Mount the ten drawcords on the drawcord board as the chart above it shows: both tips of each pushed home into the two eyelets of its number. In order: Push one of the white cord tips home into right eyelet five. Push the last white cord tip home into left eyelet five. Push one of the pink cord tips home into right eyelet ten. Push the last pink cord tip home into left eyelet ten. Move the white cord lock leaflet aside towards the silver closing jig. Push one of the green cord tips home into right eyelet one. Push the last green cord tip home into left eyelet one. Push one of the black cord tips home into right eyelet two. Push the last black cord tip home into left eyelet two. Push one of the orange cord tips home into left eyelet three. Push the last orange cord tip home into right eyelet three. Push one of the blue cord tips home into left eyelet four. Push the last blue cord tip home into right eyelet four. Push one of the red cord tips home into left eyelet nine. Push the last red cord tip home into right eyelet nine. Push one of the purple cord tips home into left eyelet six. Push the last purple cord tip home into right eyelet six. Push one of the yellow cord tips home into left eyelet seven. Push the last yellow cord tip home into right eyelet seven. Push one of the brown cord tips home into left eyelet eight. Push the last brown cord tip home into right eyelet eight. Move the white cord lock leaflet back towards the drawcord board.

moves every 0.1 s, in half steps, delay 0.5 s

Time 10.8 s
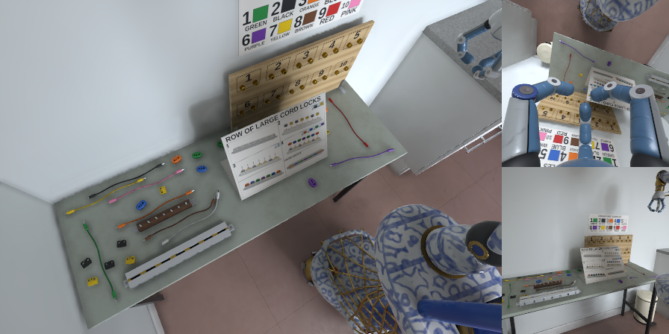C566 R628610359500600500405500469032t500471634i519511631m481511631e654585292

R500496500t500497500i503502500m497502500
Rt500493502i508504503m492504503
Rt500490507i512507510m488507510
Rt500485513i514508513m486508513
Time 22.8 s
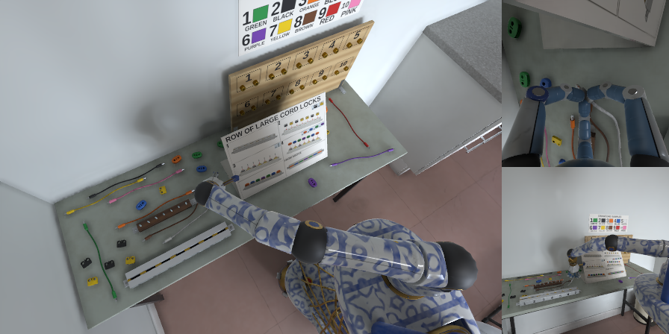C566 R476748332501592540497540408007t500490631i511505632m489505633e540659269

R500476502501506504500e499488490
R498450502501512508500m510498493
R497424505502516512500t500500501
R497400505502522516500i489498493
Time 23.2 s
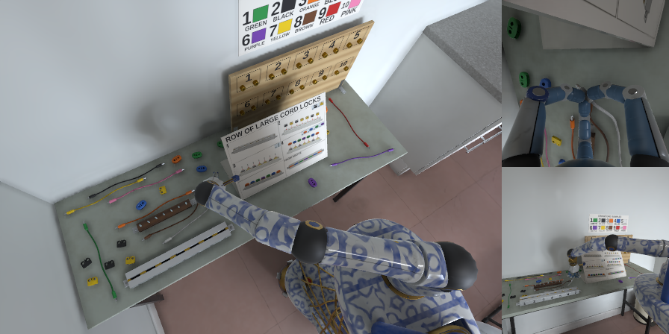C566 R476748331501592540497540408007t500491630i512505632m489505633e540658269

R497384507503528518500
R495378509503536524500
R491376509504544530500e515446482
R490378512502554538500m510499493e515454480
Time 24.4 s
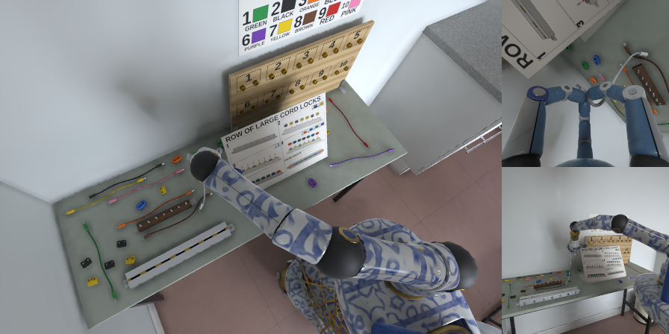C566 R471692337485587547421518441007t500491630i511505632m489505632e547629260

hold
B501500500
B507500500
R500500502 B517499500
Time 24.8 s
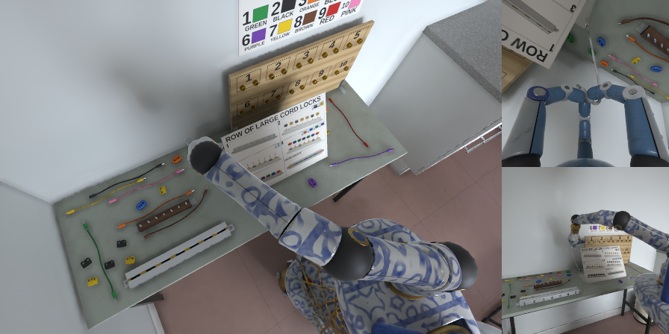C566 R470684338481585550410505457007t500491630i511505633m489505633e548627259

Ri489498492 B526498499
B533497499
Rt500498502 B538496499
B541496500
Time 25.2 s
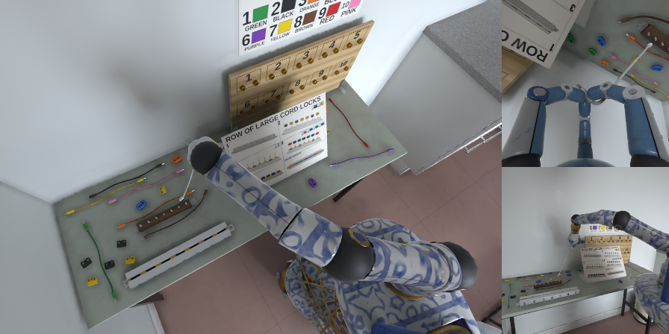C566 R470684338481585550410505457007t500491631i511505633m489505633e548628260

B540496499
B537497499
B530498499
B522498500
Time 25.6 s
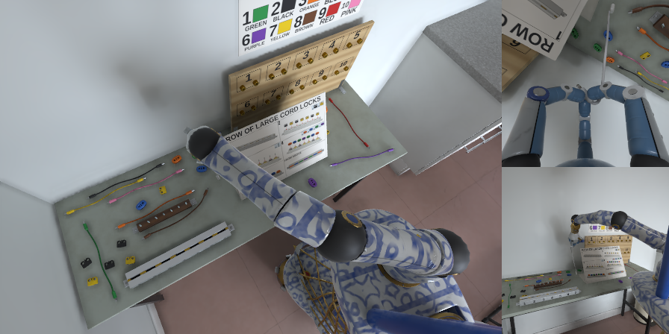C566 R468684350481585550410505457007t500491631i511505633m489505633e545628273

B513499500
hold
Rt500501500
hold
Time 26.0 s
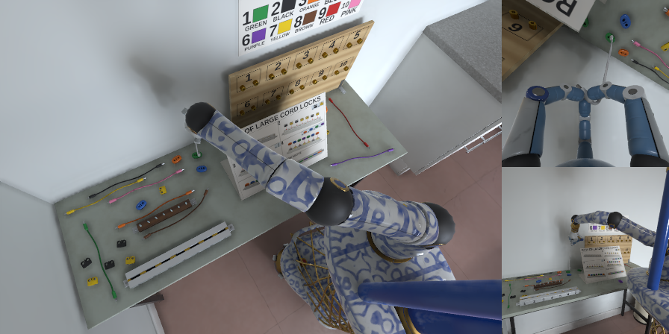C566 R464684366481585550410505457008t500489632i511505632m489505633e542628289

hold
hold
hold
R511500504499506504500
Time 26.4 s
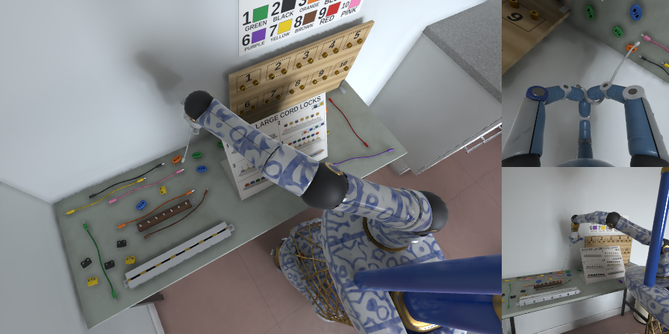C566 R463684371481585550410505457008t500489632i511505632m489505633e541628292

R522500511497516510500
R541498520495530519500
R559498530490542528500i489499493
R581500541487556536500
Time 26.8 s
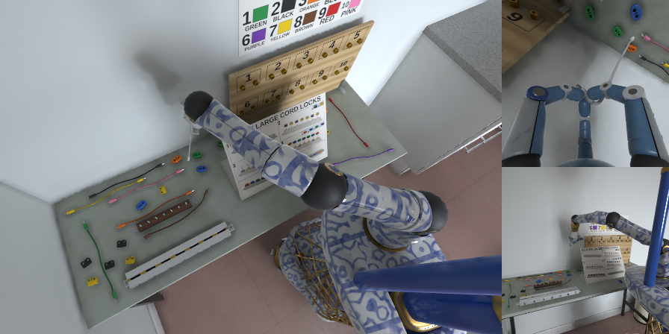C566 R463684371481585550410505457008t500489632i511505632m489505633e541628292

R598498548484568543500e524462482
R607500551483576547500
R609500555481578549500
R611500556481578549500
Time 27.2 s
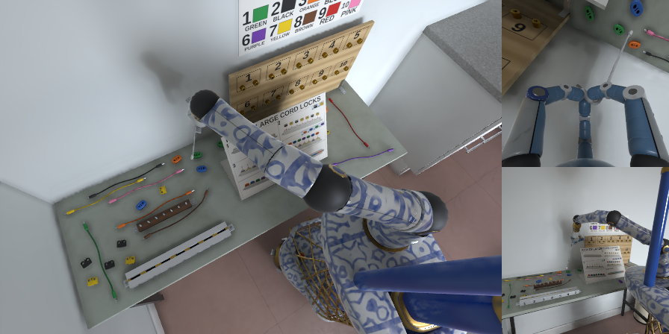C566 R470684374481584550404495472008t500489632i511505632m489505633e544623289

R611498556481578549500e524470513
R611498554481578551500e523474519
R609500555479578552500
R611500556479578550500
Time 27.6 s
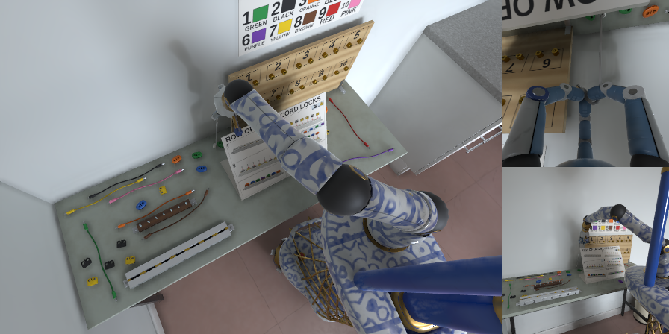C566 R490684384479583551410463523008t500489632i511506632m489505633e549614287

R611498556479576550500
R609498555479576552500e527480545
R611500554479576552500e523486547
R611500556477576552500e524490553
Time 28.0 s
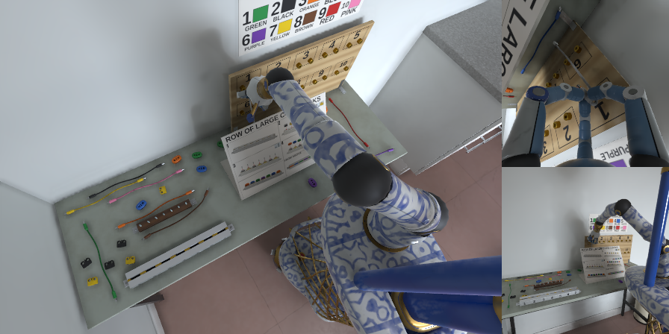C566 R513684396476582552456443570008t500489632i511506632m489505633e555607291

R611498556477574552500e527492559
R611498554477574552500e525496561
R611500554477576552500e526500565
R611500556477574552500e528506569
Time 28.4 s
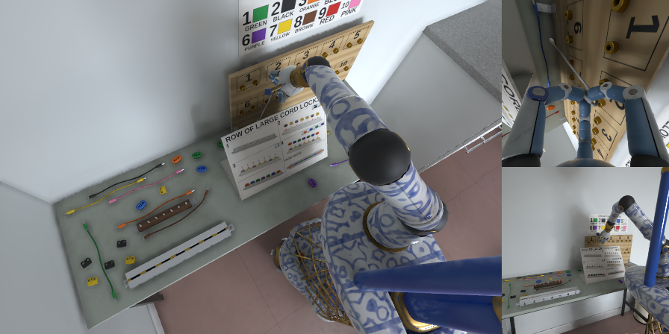C566 R537683408475581553523452585008t500489632i511506632m489505633e561603301

R611498556478574554500e531512572
R611498554476574554500e533514574
R611498554476574554500e538518577
R611498556476574554500e544522576
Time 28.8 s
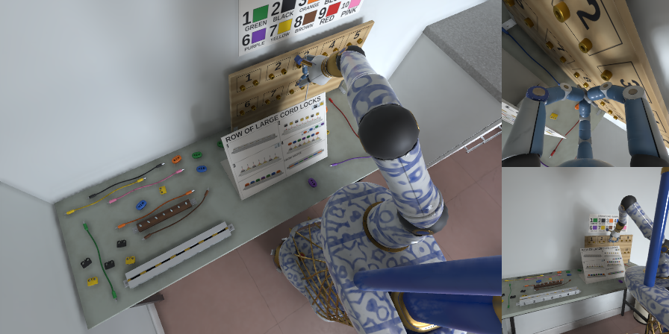C566 R560683420473580553578485561008t500489632i511506632m489505633e567602314

R609498555474572554500e550526576
R609498551473570552500e555528575
R606498549473568548500e559530572
R593500543474558540500e558532564
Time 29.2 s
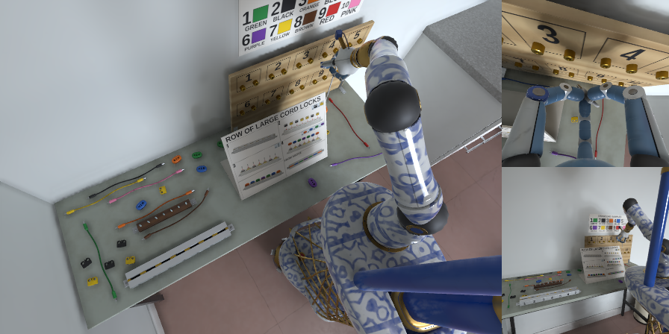C566 R584683432471579554596528510008t500489632i511506632m489505633e574605330

R576502535475544534500e557534556
R551504531484530527500
R527508530493518521500
R504510530502508516500
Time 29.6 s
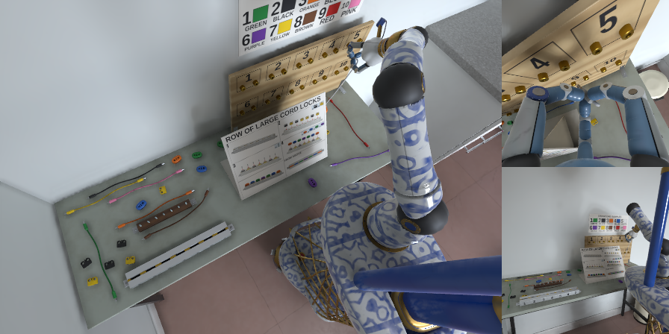C566 R607683443470578554569558456008t500489632i511506632m489506633e585611346

R488512530508502513500
R484510527509500509500
R485508520509500505500
R492504513
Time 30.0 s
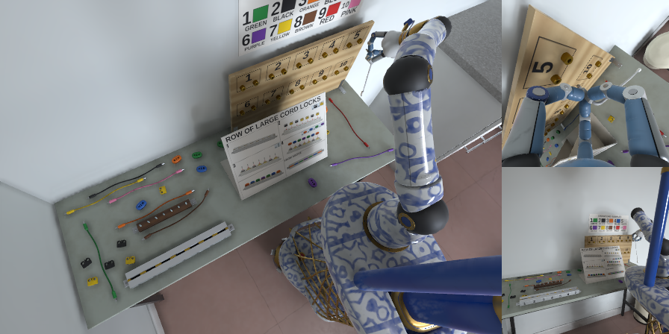C566 R621684451467579551538561430008t500489632i511506632m489506633e595617356

R497502507
R498500502
R498500500500500502500
Ri489498494
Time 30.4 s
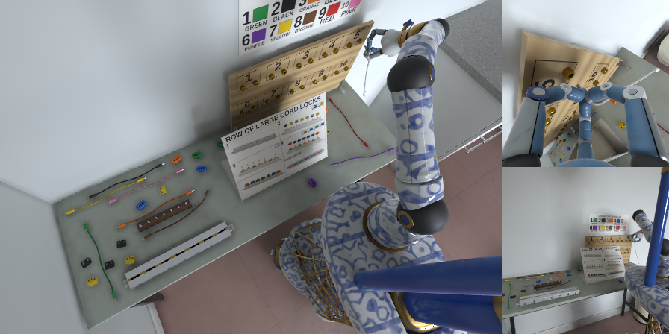C566 R618686457461574555531567432008t500489632i511506632m489506633e598620358

hold
hold
Rt500501499
R500498502
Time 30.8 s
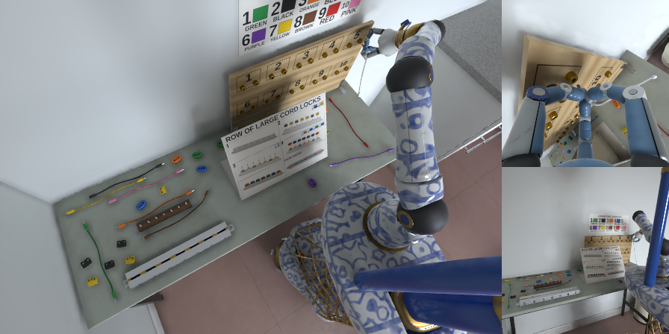C566 R617687459461573556531568433008t500489632i511506632m489506633e598620358

R501498504500502500500
R501498506
R499496508500502500500m511499493
R497498510
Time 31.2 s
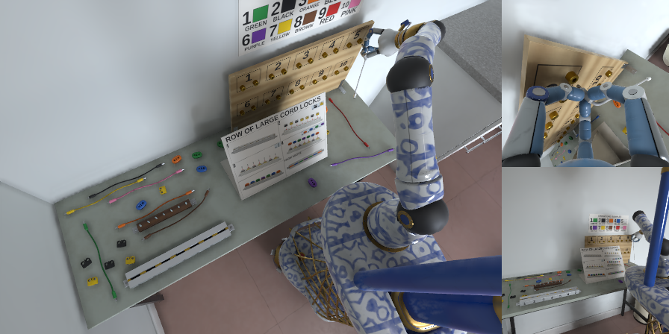C566 R617687459460573556530568433008t500489632i511506633m489506633e598620358

R496500511500502500500
R496500511
R494498511
R494498511t500503498i492496494m508495494
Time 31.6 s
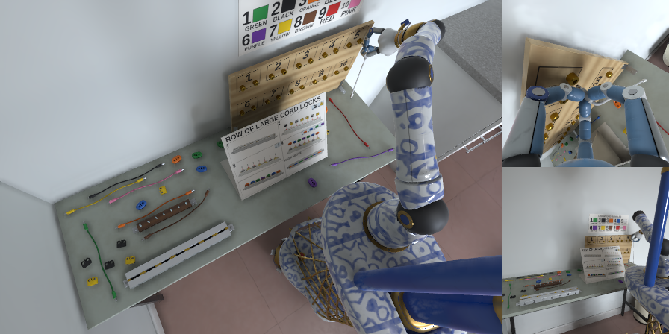C566 R618686460461573556530568433008t500490631i511506633m489506633e598621359

R493498509
hold
hold
R497498505
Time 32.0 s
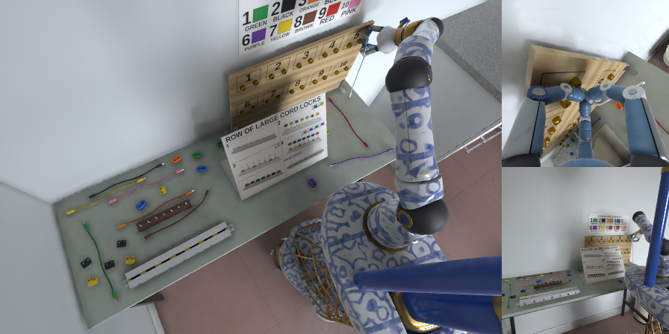C566 R617686462461573557529568432008t500490631i511506633m489506633e598622360

hold
R500500500500500500500
hold
Rm509496494
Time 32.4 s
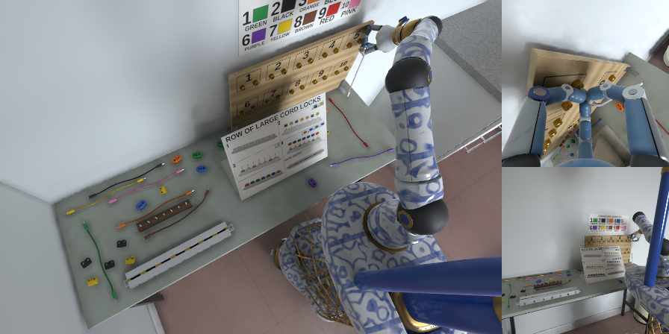C566 R616686463461573557529568432006t500492630i511506632m489506632e599622360

hold
Ri491497494
hold
R497500505
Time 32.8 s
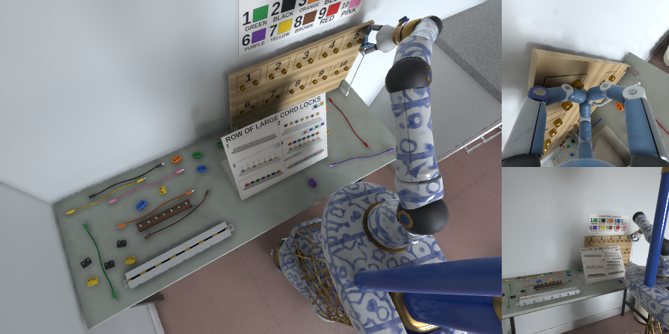C566 R616686463461573556529568432006t500492630i511505632m489506632e599622360

R495498507
R495498507502500500500
R495500507
hold
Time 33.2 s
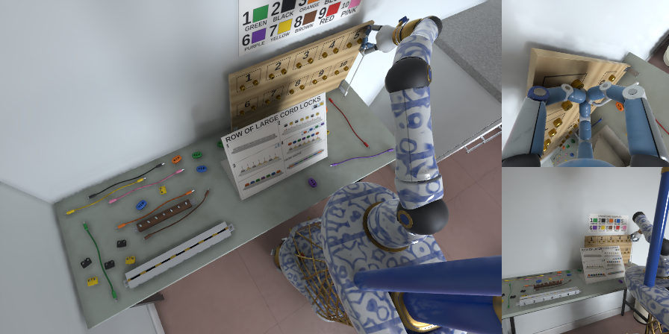C566 R616686463461573556529568432006t500492630i511505632m489506632e599622360

hold
R498500502i493497495m507496495
R500500498i497499498m503498498
Rt500499500i500501500m500501500
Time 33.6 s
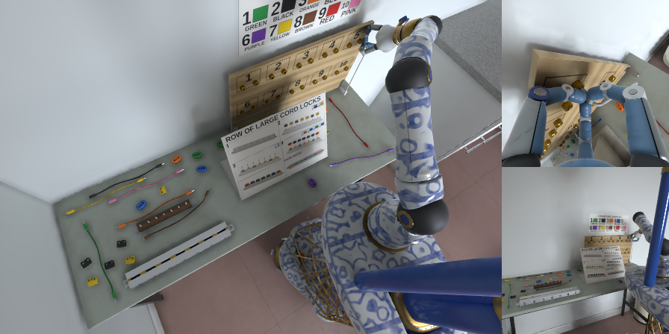C566 R616686463462573557529568433006t500492629i511506632m489506632e599622360

Rt500499500i501501500m499501500
R500500500507500503500t500498500i502501500m498502500
R500502498513500508500t500497500i502501500m498501500
R501506496524502515500t500493501i505503500m495503500
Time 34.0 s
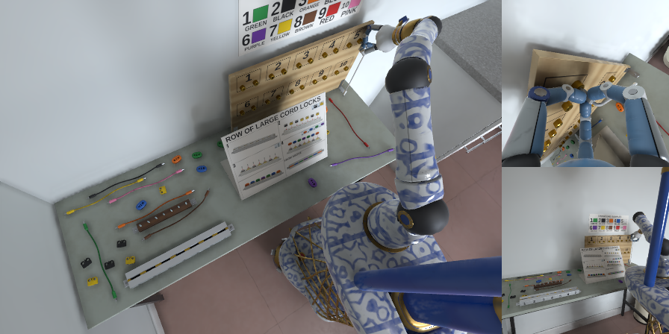C566 R616686463462573557529568433006t500492629i511506632m489506632e598622360

R501508496533502517500t500492502m496502500
R501506496535502519500t500493502i503502500e510496499
R501508496535502519500t500496502i501501500
R502506498529502516500
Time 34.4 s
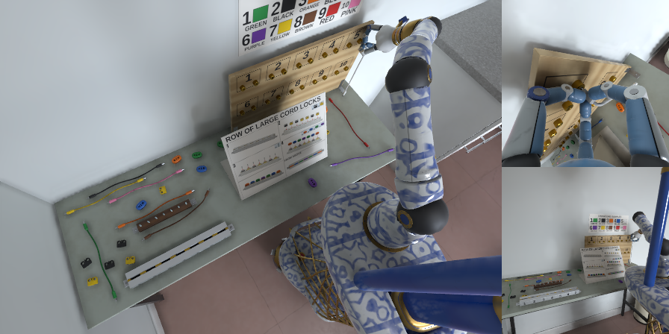C566 R616686463460570559528571435009t500491629i513507632m488507633e599621359

R504504497520502511500t500503501i497499500m502499500
Rt500505500i496498500m504498500
R498502498503500504500t500505500i496498500
Rt500504500i496498500m504497500
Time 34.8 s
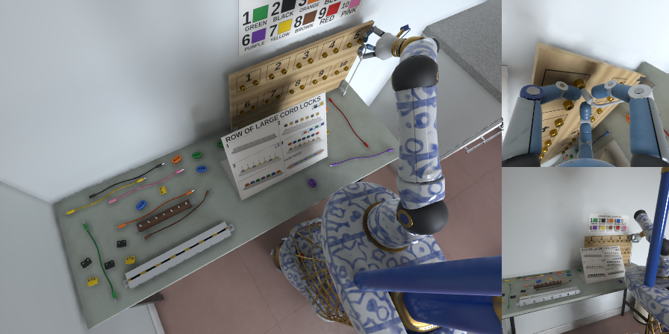C566 R616687462454550573517586452021t500483631i517509633m484509633e601620359

Rt500504500i496498500m504497500
Rt500499500i496498500m504497500
Ri500500499m505498500
Rt500503498i496497497m504498497
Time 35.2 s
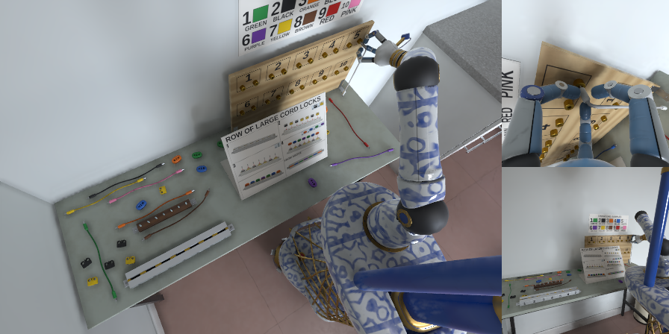C566 R616688462452538579511592463016t500485632i514508633m486508633e602620360

R500498502t500509495i489493491m511494491
Rt500514491i482490485m516491485
Rt500511493i485492489m513493489
Rt500511492i485492488m513493489
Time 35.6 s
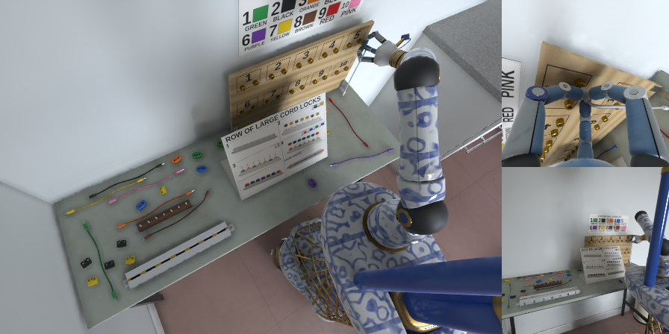C566 R616688462452537579510592463010t500487633i512507633m489506633e603620360

Rt500513491i484492487m515493488
Rt500514490i482491485m517492486
hold
hold
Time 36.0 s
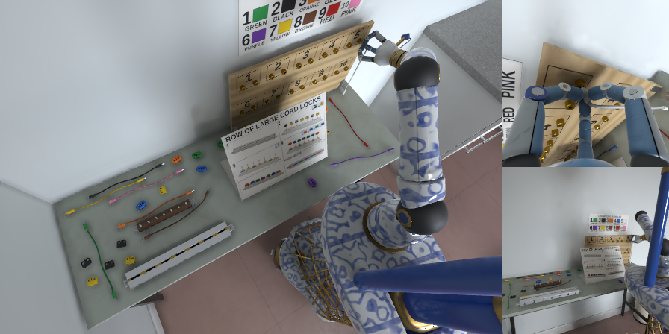C566 R616687462452537579510592463007t500488632i511505632m491504631e603620360

hold
R500506502502500500500
R497506505504500501500
R495506509505500503500
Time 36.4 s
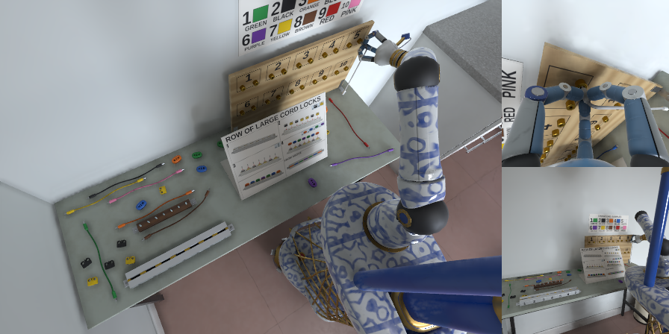C566 R616687462452537579510593463007t500488632i511505632m491504631e603620360

R492506511505500503500
R488506516
R486506518
R487506520i483491486m516492487
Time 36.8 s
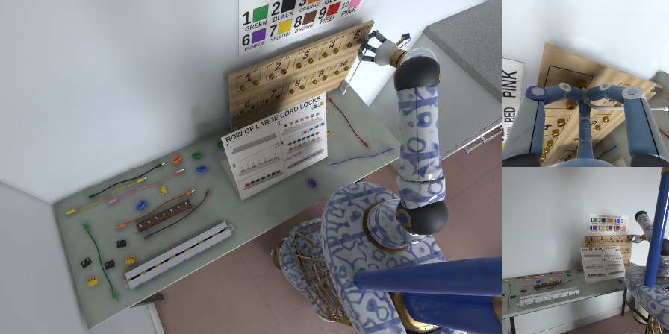C566 R616687462451535580510593465007t500488632i510505632m491504631e603621360

R486506518
R490506514i483490486m517491486
hold
R490506514
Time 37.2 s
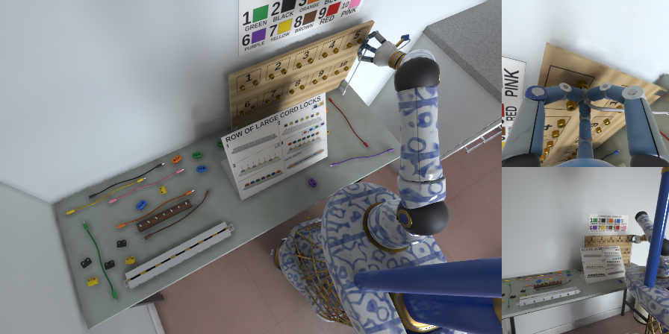C566 R616687463451532581508594468007t500489631i510506631m491505631e603622361

hold
Rt500509494i487492490m513493490
Rt500503498i495497497m505497497
R492506511t500499500i500500501m500500501
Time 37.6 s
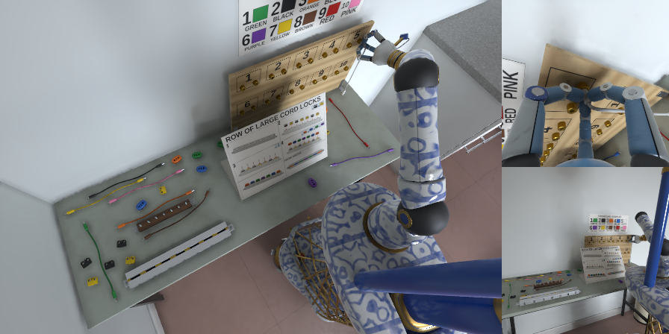C566 R615687464451532581508594468007t500489630i510506631m490505631e603622361

R493506509t500498501i501500501m499500501
R495506505t500498501i501501501m499501501
R500504498t500497501i501501500m498501500
R505502491t500494501i505503500m494504500
